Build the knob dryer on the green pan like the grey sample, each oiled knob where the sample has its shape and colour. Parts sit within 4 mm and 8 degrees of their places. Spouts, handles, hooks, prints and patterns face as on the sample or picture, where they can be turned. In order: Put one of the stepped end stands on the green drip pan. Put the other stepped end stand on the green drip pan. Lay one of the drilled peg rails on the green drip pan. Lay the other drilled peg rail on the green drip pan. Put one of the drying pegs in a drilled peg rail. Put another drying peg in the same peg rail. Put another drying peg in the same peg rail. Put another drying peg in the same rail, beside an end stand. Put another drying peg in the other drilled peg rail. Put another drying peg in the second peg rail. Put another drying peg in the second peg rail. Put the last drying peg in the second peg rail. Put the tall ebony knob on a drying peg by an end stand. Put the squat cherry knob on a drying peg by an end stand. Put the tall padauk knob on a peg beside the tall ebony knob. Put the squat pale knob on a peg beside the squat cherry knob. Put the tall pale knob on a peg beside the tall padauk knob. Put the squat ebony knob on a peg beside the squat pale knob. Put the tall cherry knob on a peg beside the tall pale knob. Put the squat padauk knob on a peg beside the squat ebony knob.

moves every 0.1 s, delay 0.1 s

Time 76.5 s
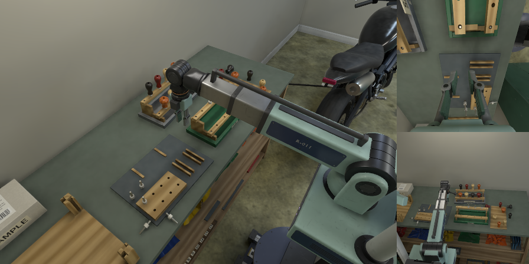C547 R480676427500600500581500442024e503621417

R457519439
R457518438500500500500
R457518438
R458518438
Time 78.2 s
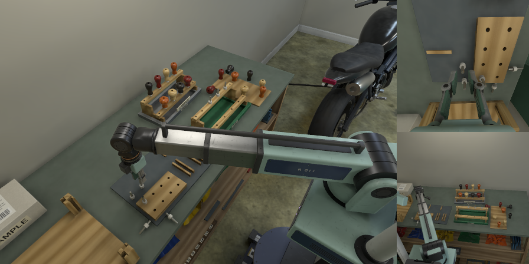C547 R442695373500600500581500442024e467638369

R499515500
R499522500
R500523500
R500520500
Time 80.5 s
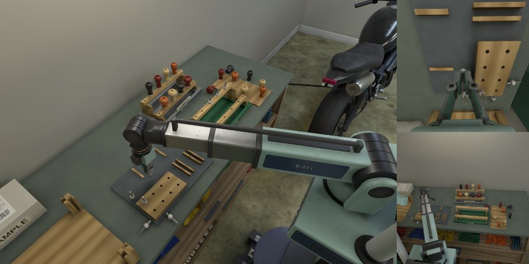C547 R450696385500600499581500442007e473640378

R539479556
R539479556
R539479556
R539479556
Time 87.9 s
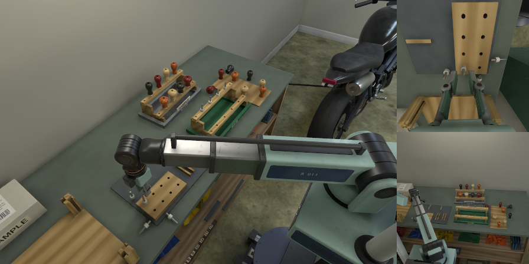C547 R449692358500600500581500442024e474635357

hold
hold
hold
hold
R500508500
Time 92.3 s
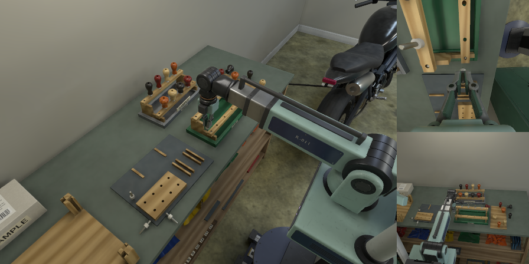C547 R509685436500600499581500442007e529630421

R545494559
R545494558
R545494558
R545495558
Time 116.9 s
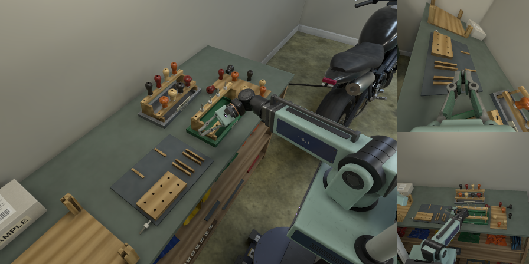C547 R504682421416533457446451568007e563657424

R543504567472523509500
R544504564472523509500
R544505561472523509500
R543506557473523509500
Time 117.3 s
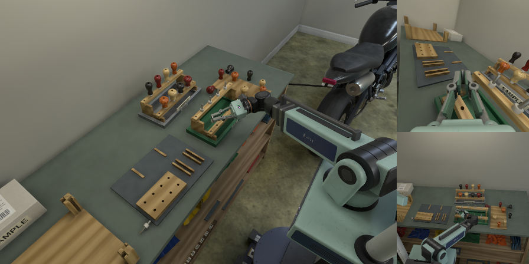C547 R518683443405513473470471591007e579667435

R538508549476521508500
R532509540480517507500
R521512526485512504500
R512512515491507503500
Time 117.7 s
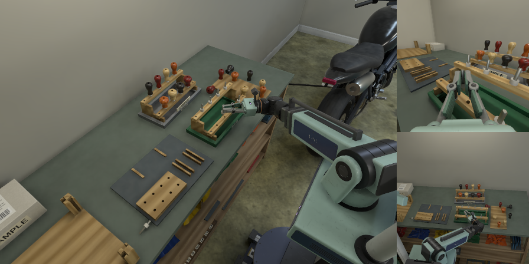C547 R530685458400499493493494600007e592676439

R505510507
hold
hold
hold
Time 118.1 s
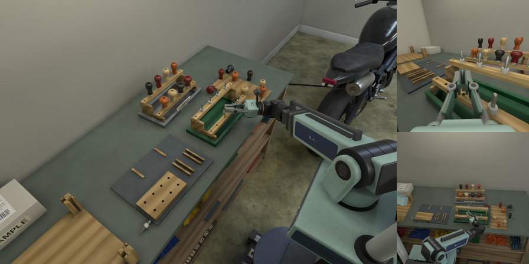C547 R532688461400497497497500600007e594680440

hold
hold
hold
hold
R499500499
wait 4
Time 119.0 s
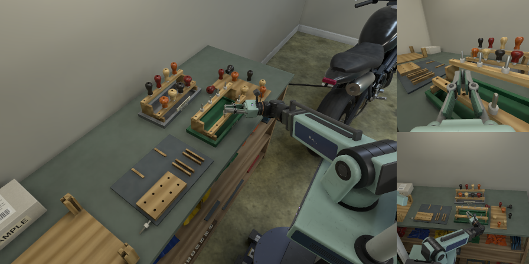C547 R532688460400497497497500600007e594680440

R500501500
R501503500
R501505500
R500506500
R500507500
R500507500
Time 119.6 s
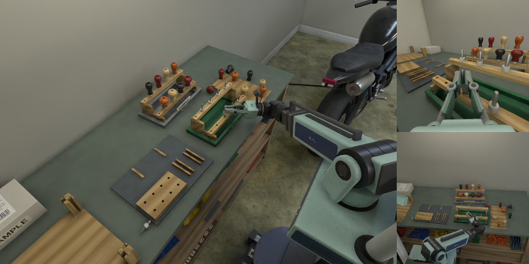C547 R532689460400497497497500600007e594681440

R500507500
R500506500
R500507500
R500499500
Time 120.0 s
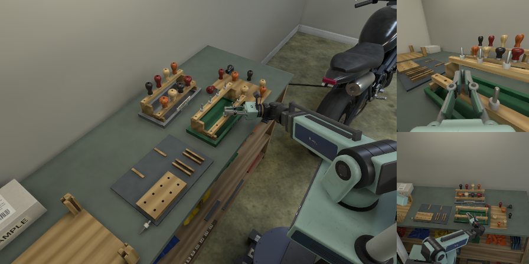C547 R532692460400497497497500600007e594683440

hold
hold
R500498500
hold
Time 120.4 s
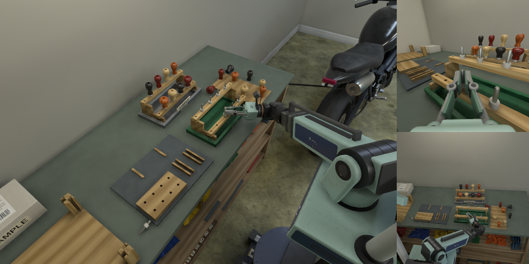C547 R532691460400497497497500600007e594683440

hold
R499496500
R499493500
R499491500
R500492499
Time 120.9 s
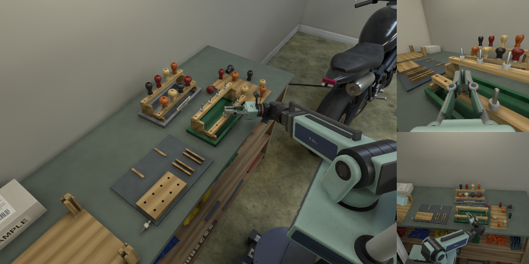C547 R532690460400497497497500600007e594682440

hold
R500497500
hold
hold
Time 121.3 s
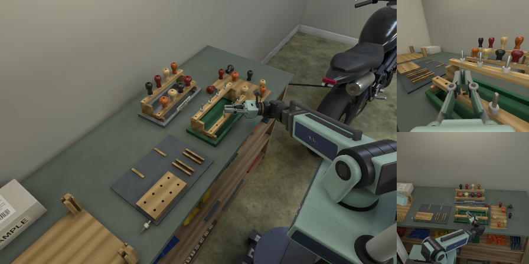C547 R532688460400497497497500600007e594680440

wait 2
R500502500
R501504500
R501506500
R500507500
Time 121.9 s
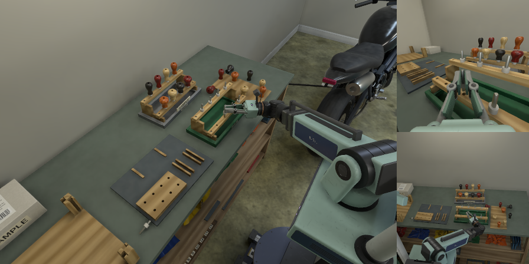C547 R532689460400497497497500600007e594680440

R500507500
R500507500
R500506500
R500506500
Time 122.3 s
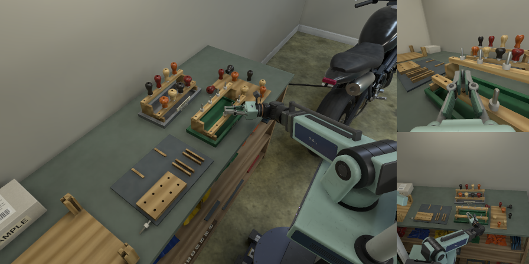C547 R532691460400497497497500600007e594682440

R500507500
R500507500
R500507500
R500507500
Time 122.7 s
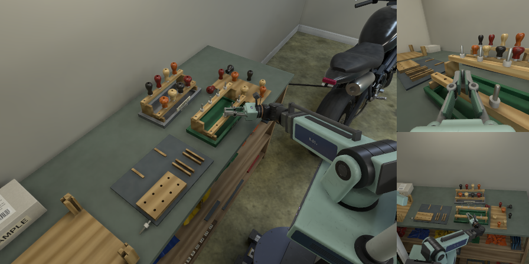C547 R532693460400497497497500600007e594684440

hold
hold
hold
hold
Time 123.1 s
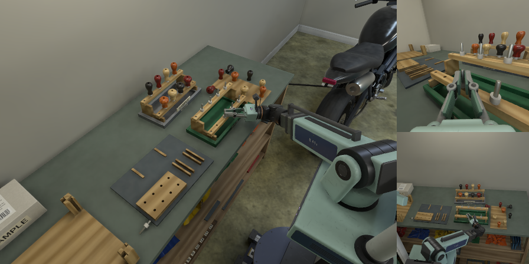C547 R532695460400497497497500600007e594685440

R500500500500500500517
hold
hold
hold
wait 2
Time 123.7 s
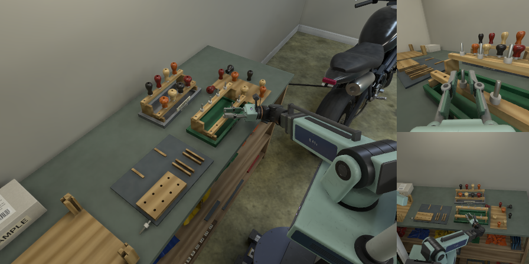C547 R532695460400497497497500600024e594685440

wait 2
R499489500501499499500
R498476498502498496500
R490461492504496491500
R480455485506495486500
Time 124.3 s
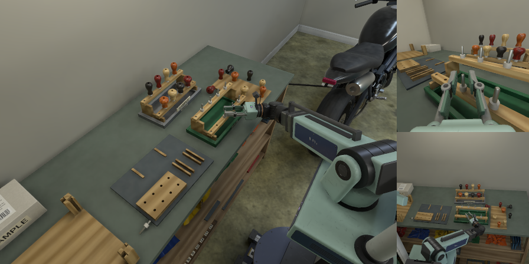C547 R531691460400499496496499600024e594682440

R466461474509494483500
R455473464510493481500
R447489456510492480500
R443500451510492479500
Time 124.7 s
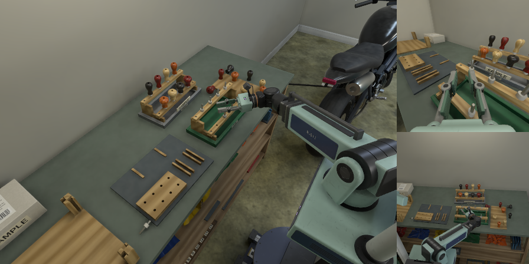C547 R521679452402519490488491599024e587664436

R442507447511492479500
R443511444511492480500
R444513441511492480500
R446514439511492480500
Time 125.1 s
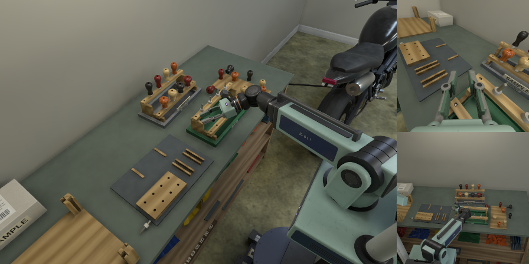C547 R502681435411542485476484596024e569654425

R447515437511492479500
R448514435510492479500
R450514433510492479500
R452514432510492479500
